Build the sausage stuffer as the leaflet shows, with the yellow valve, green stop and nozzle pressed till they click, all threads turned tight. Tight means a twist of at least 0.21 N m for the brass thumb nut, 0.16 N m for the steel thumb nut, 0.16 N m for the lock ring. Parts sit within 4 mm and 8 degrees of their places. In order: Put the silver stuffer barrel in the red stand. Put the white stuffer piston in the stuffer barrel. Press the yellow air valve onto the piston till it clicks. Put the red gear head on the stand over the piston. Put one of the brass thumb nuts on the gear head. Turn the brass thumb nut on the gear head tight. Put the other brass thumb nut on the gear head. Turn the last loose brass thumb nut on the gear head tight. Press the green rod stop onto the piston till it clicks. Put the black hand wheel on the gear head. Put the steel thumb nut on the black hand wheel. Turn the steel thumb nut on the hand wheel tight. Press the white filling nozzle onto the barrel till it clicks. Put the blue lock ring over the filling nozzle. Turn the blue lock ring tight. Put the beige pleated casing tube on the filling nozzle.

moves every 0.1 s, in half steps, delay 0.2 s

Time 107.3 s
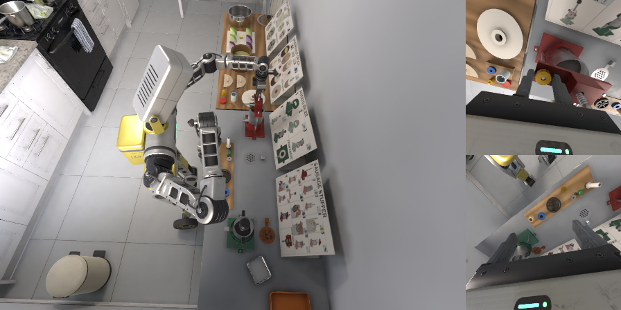C561 R480698361500600500539500592110e486662291 L542735482500600500510500400036e471688492

L501500499500396500500
L500500500501388499500
L499502501500386500500e497498503
L500500500500386500500
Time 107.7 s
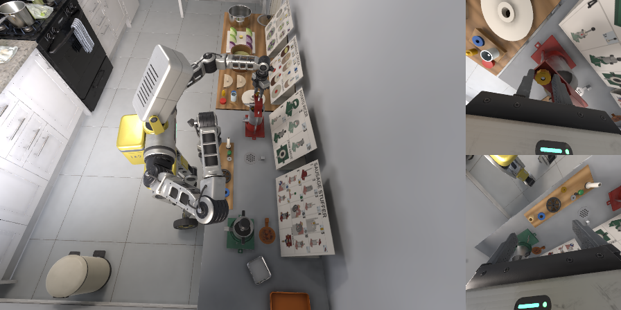C561 R480698361500600500539500592110e487662291 L542734482499600499561500421036e471687491

L500498500500386500500
L500500500500386500500
L500500500499386501500e501496499
L500500500499386501500
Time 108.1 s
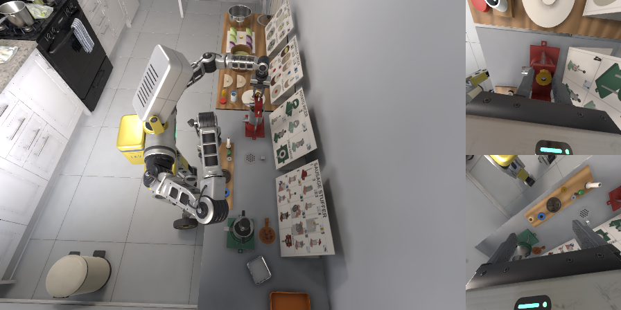C561 R480698361500600500539500592110e487662291 L542734482500600500600500495036e471687492

L500500500500386500500
L500502500500386500500e496496502
L500500500500386500500
L500498500500386500500
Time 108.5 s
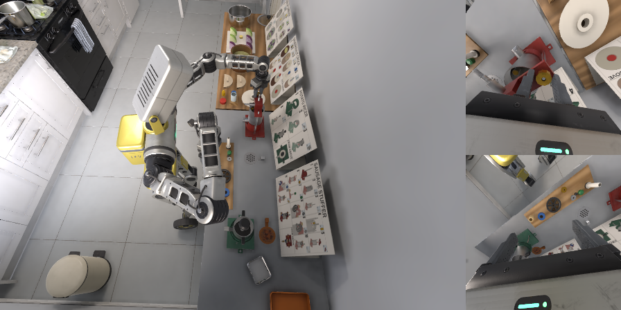C561 R480698361500600500539500592110e487662291 L542735482500600500561500579036e471687492

L500500497500386500500
L500502500500386500500e501494499
L500500500500388500500
L500498500500386500500
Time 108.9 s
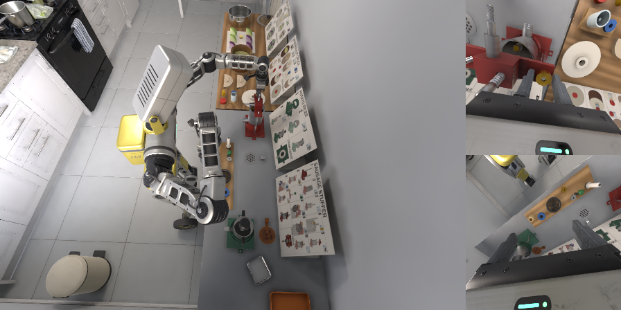C561 R480698361500600500539500592110e487662291 L542734482501600500490500600036e471687492

L500500500500386500500
L500502500500386500500e501496499
L500500500499386499500
L500498500499386499500
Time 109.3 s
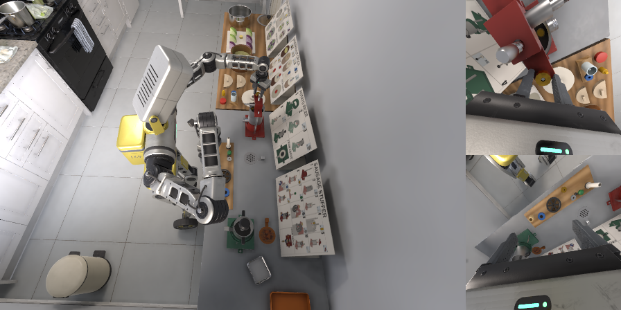C561 R480698361500600500539500592110e486662291 L542735482500600501419499558036e471686491

L500500500500390500500
L500500500500406500500e501496499
L500500500500428500500
L500500500500458500500
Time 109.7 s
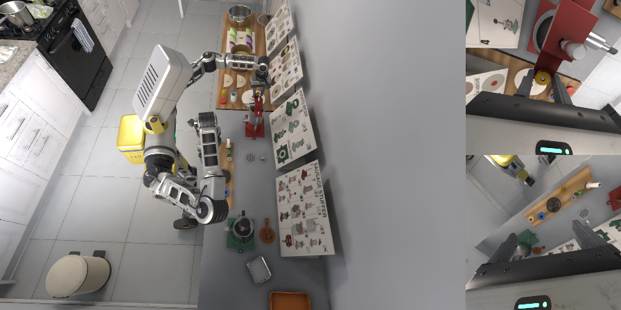C561 R480698361500600500539500592110e487662291 L542734482500600501403500477036e471686491

hold
hold
hold
L500500500500500500464
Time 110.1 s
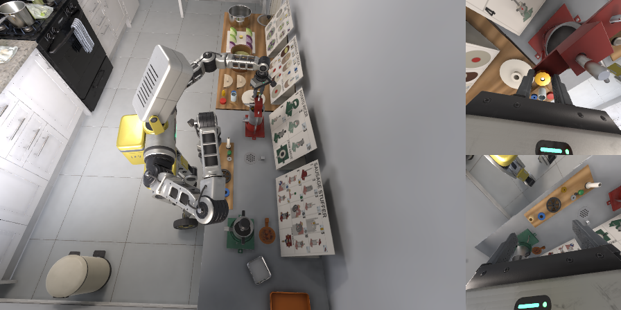C561 R480698361500600500539500592110e487662291 L542735482499600501416500445036e471686491

hold
hold
hold
L497500500500516500500
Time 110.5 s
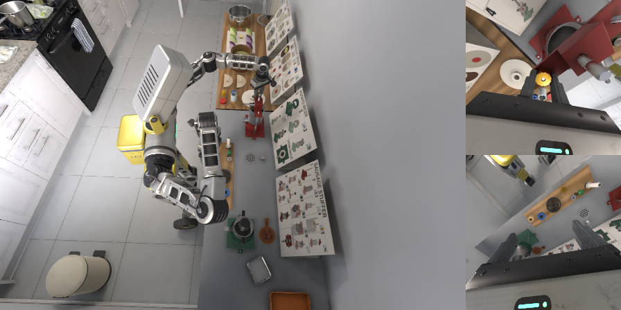C561 R480698361500600500539500592110e487662291 L542735482499600501416500445028e471686491

L497500500500544500500
L499500499499572501500
L499500499500596500500e503498500
L499500499500610500500
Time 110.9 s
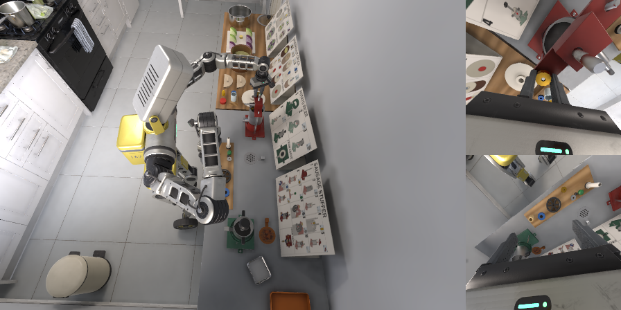C561 R480698361500600500539500592110e487662291 L542735482500600501407500464028e471686491

L499500499500614500500
L499500499500614500500
L500500500500614500500e500498500
L500500500500614500500
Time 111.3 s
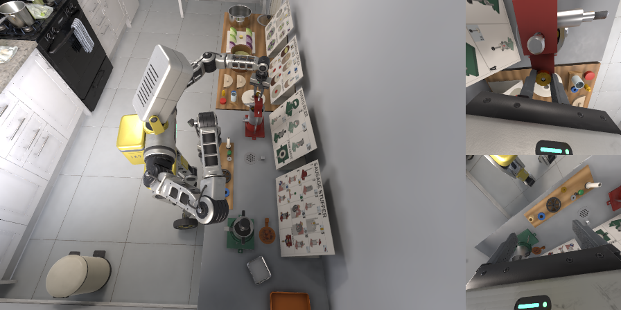C561 R480698361500600500539500592110e487662291 L542735482500600500415500553028e471687492

L500500500500614500500
L499500499500614500500
L499500499500614500500e496498502
L499500499500614500500
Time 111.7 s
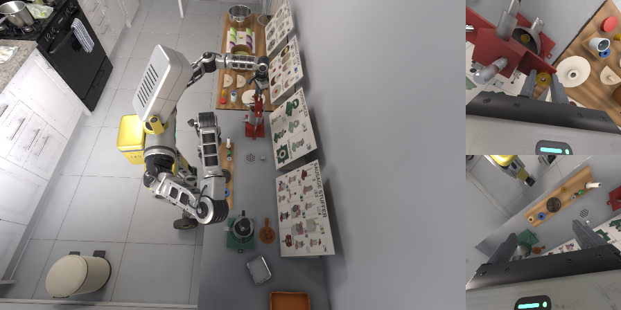C561 R480698361500600500539500592110e487662291 L542735482500600500474500597028e471687492

L499500499500614500500
L499500499500614500500
L500500497500614500500e501500499
L500500497500614500500
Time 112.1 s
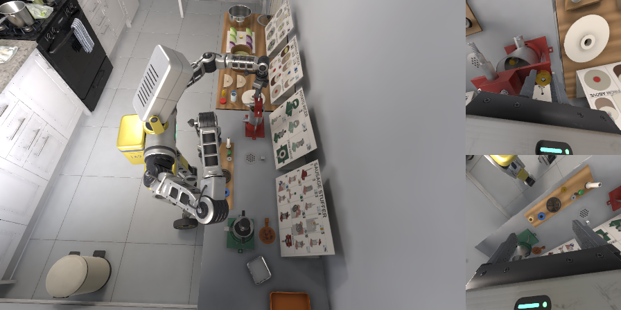C561 R480698361500600500539500592110e487662291 L542735482500600500556500583028e471687492

L499500499500614500500
L499500499500614500500e497496500
L499500499500614500500
L499500499500614500500
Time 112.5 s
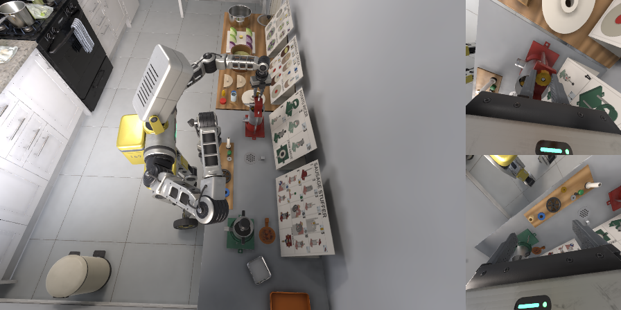C561 R480698361500600500539500592110e487662291 L542735482500600499599500511028e471688492

L499500499500614500500
L499500499499614499500
L499500499499614499500e499496501
L499500499500604500500
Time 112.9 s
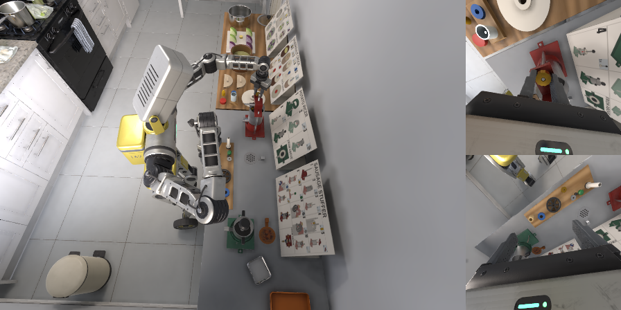C561 R480698361500600500539500592110e487662291 L542735482499600500574500432028e471688491

L499500499500586500500
L499500499500558500500
L497500500500526500500
hold
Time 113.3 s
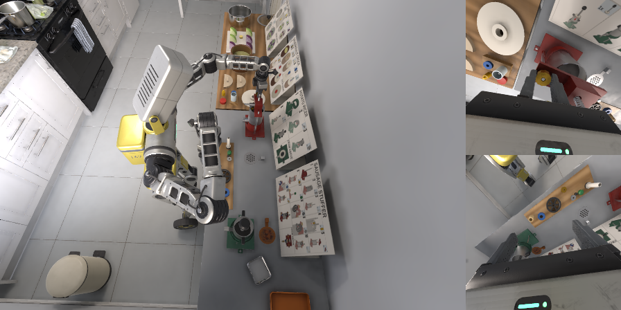C561 R480698361500600500539500592110e487662291 L542735482499600500512500401028e471687491

hold
L499500499500500500510
L499500499500500500508
L499500499500494500500
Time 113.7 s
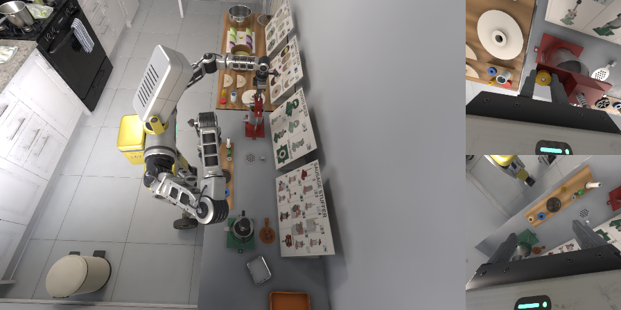C561 R480698361500600500539500592110e487662291 L542735482499600500505500400031e471688491

L499500501500470500500
L499500501500444500500
L500500500500416500500e500496500
L500500500500398500500
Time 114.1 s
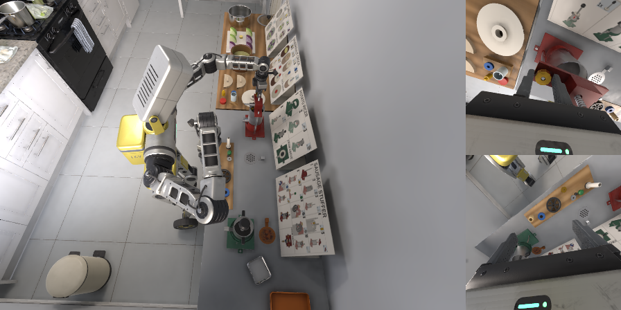C561 R480698361500600500539500592110e487662291 L542735482499600500526500404036e471688491

L500500500500390500500
L500500500500388500500e496498502
L500500500500388500500
L500500500500388500500
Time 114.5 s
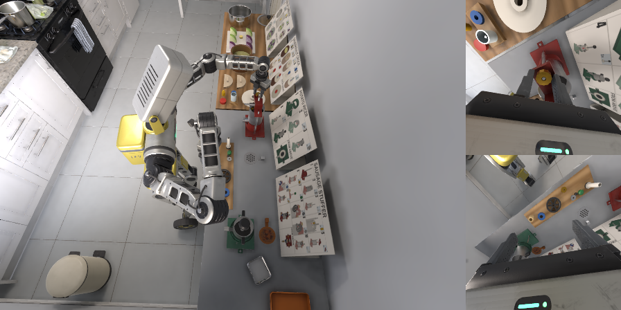C561 R480698361500600500539500592110e487662291 L542735482499600500582500443036e471688491

L500500500500388500500e496496502
L500500500500390500500
L501498499500390500500
L500500500500388500500
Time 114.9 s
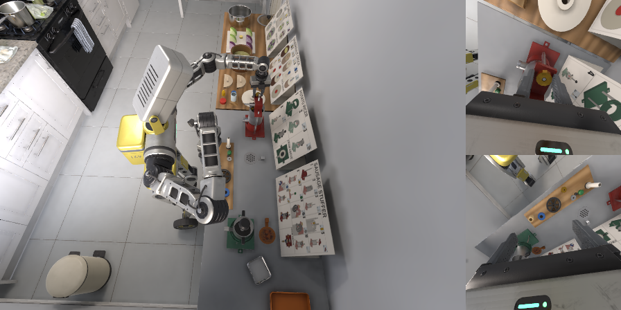C561 R480698361500600500539500592110e486662291 L542735482500600500594500533036e471687492

L500502500500388500500e496496502
L500502500500388500500
L500498500500388500500
L500500500500388500500
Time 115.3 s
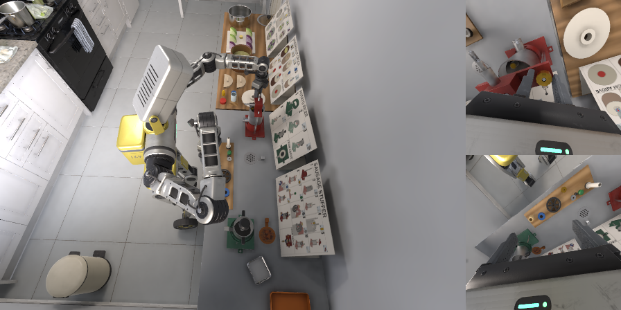C561 R480698361500600500539500592110e486662291 L542735482500600500548500588036e471687492

L500500500500388500500e497496500
L500500500500390500500
L500500500499390499500
L500500500499388499500
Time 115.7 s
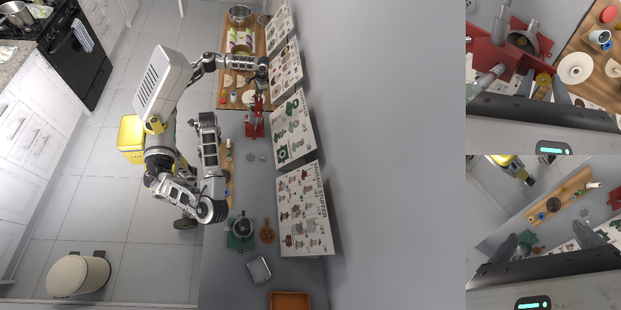C561 R480698361500600500539500592110e487662291 L542735482500600501466499594036e471687492

L501500501500388500500e503496497
L500500500500392500500
L500500500500408500500
L500500500499428501500
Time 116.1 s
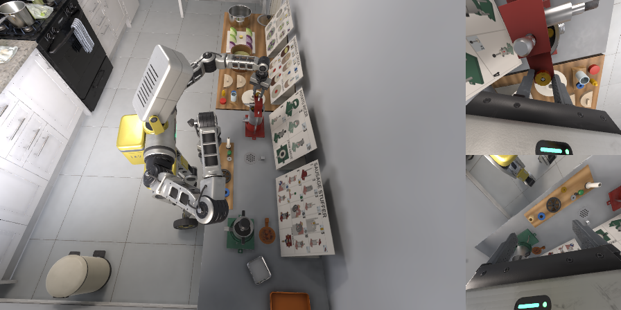C561 R480698361500600500539500592110e487662291 L542735482500600501404500528036e471686491

L500500500500460500500
L500500500500486500500
L500500500
Le501494499
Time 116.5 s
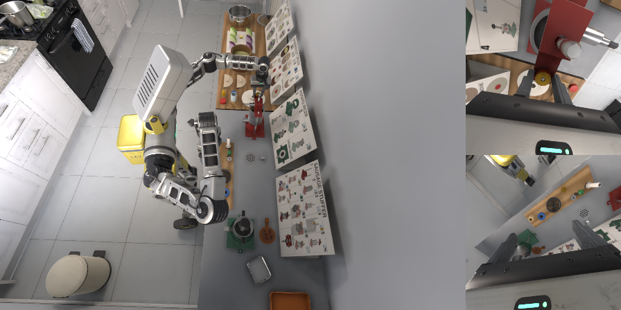C561 R480698361500600500539500592110e487662291 L542735482499600501400499495036e471687491

hold
hold
L500500500500500500464
hold
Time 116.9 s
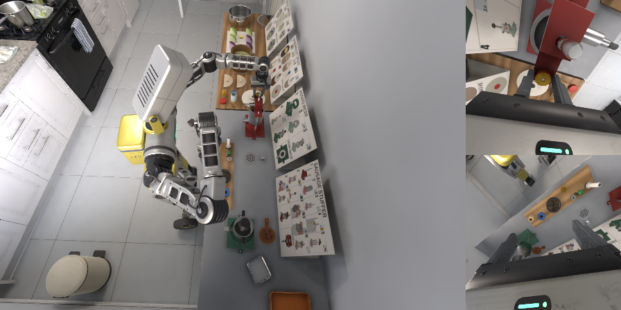C561 R480698361500600500539500592110e487662291 L542735482499600501400499494036e471686491

hold
hold
L499500501500506500500
L499500501500528500500
L499500501500556500500
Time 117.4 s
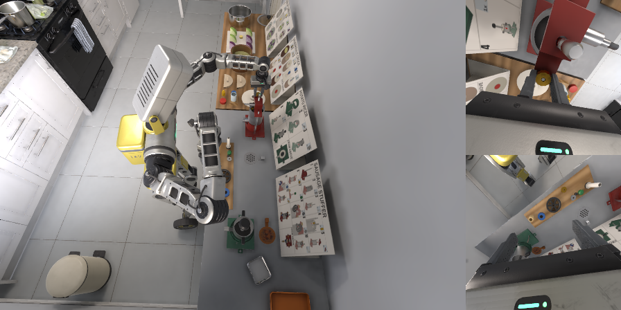C561 R480698361500600500539500592110e487662291 L542735482499600501400499494028e471686491

L500500500500584500500
L500500500500602500500e496500502
L500500500500610500500
L500500500500612500500
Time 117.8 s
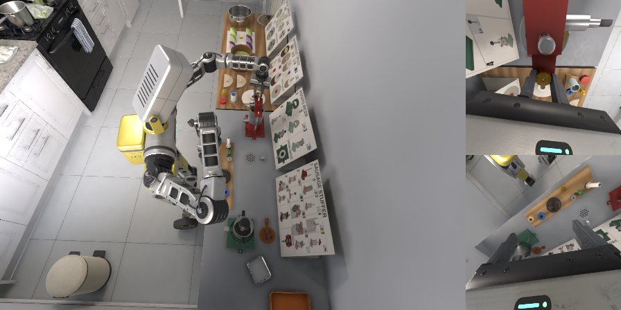C561 R480698361500600500539500592110e487662291 L542735482500600501409499542028e471686491

L500500500500612500500e496496502
L500500500500612500500
L500500500500610500500
L500500500500610500500
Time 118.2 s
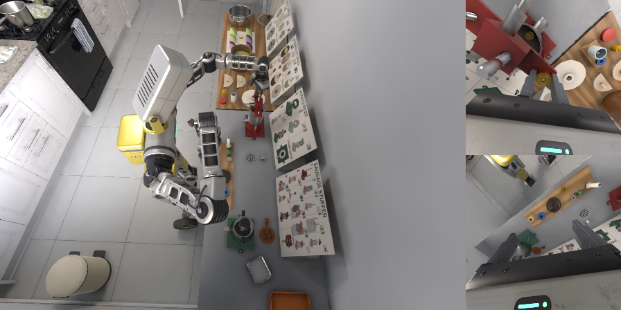C561 R480698361500600500539500592110e487662291 L542735482500600501461499592028e471686492

L500500497500612500500
L500500497500612500500e500500500
L500500497500612500500
L500500497500612500500
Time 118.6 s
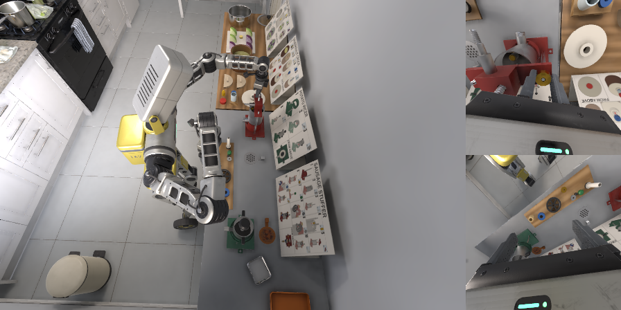C561 R480698361500600500539500592110e487662291 L542735482500600500542500591028e471687492

L500500497500612500500e497498500
L500500497500612500500
L500500497500612500500
L497500497500612500500
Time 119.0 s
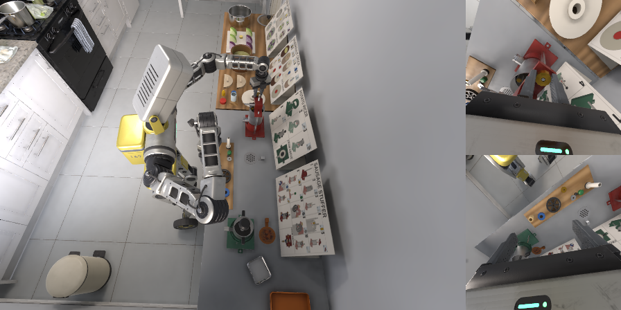C561 R480698361500600500539500592110e487662291 L542735482500600500596500529028e471687492

L497500497500612500500e503498500
L497500497500612500500
L497500497500612500500
L497500497500610500500
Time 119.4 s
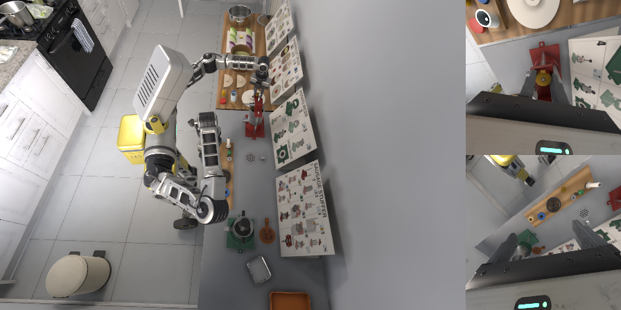C561 R480698361500600500539500592110e487662291 L542735482500600500585500448028e471688492

L497500497500594500500e500494500
L497500497500572500500
L496500499499540501500
L496500499499514501500
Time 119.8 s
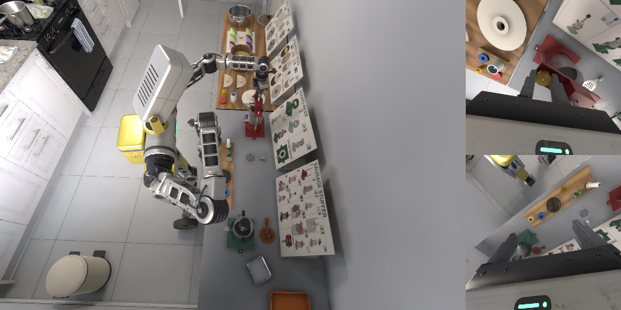C561 R480698361500600500539500592110e487662291 L542735482500600500523500403028e471687491

hold
hold
L500500500500500500500
hold
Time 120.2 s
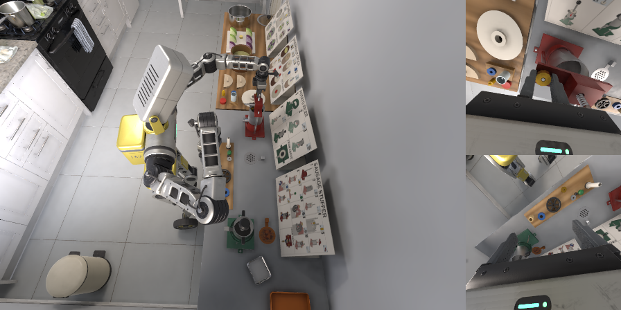C561 R480698361500600500539500592110e487662291 L542735482500600500505500400028e471687491

hold
hold
L497500500500498500510
L499500499500498500508
L500498500
